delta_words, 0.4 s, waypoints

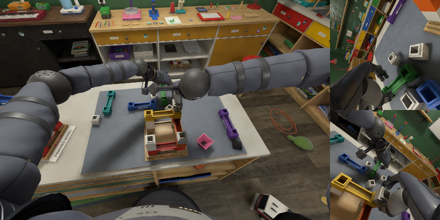R 50 419 350, 0 100 0, -7 0 100, 30, tips 15 23 124, 25 67 125, 7 69 125, -11 43 56, -22 42 51. L -12 536 558, -4 93 37, -100 0 -10, 34, tips 15 -23 124, 24 -72 126, 6 -72 125, -10 -41 66, -22 -39 59. Base. Head 4 53. Camera 609, 0 80 60, 100 0 0

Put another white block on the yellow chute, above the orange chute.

R down 2 close 14t504525493i498486496m499489496r500500500l501498501 L down 6 away 4 tipaway 0 open 3t500502501i500500500m500500500r500500500l501500500 B500500500 E499500
